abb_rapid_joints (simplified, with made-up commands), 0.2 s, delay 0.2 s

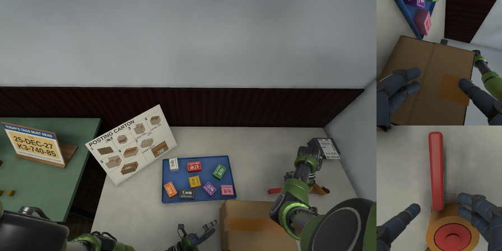R joints 40 17 60 -30 -103 -50, 375 -537 81, 0 0 -100, 99 17 0, 54, tips 0 -37 145, 12 35 146, -12 35 146. L joints -100 -14 53 -140 -91 -20, 190 -103 133, 53 -83 -18, 20 -8 98, 55, tips 0 37 145, 12 -35 147, -12 -35 147. Torso joints 784. Base. Head 0 55. Camera 104 -2 1019, 57 0 -82, 0 -100 0
T_ROB_R: MoveAbsJ [39.9,17.3,59.7,-30.1,-103.2,-49.7], v10, fine, tool0;
T_ROB_R: g_MoveTo 54.4;
T_ROB_R: Set_thumb [0.0,-36.7,145.4];
T_ROB_R: Set_index [11.5,35.0,146.5];
T_ROB_R: Set_middle [-11.5,34.5,146.2];
T_ROB_L: MoveAbsJ [-100.3,-13.6,52.7,-139.6,-91.0,-20.2], v10, fine, tool0;
T_ROB_L: g_MoveTo 55.0;
T_ROB_L: Set_thumb [0.0,36.8,145.3];
T_ROB_L: Set_index [11.5,-35.4,146.6];
T_ROB_L: Set_middle [-11.5,-35.2,146.5];
Set_torso [784.2];
Set_base [0.0,0.0,0.0];
Set_head [0.1,55.0];

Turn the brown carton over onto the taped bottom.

T_ROB_R: MoveAbsJ [39.9,16.0,66.2,-30.8,-107.9,-52.4], v150, fine, tool0;
T_ROB_R: g_MoveTo 55.0;
T_ROB_R: Set_thumb [0.0,-37.0,145.2];
T_ROB_R: Set_index [11.5,34.9,146.6];
T_ROB_R: Set_middle [-11.5,34.4,146.2];
T_ROB_L: MoveAbsJ [-100.2,-13.6,52.7,-139.7,-90.9,-20.1], v10, fine, tool0;
T_ROB_L: g_MoveTo 55.2;
T_ROB_L: Set_thumb [0.0,37.6,145.2];
T_ROB_L: Set_index [11.5,-35.3,147.0];
T_ROB_L: Set_middle [-11.5,-35.5,146.5];
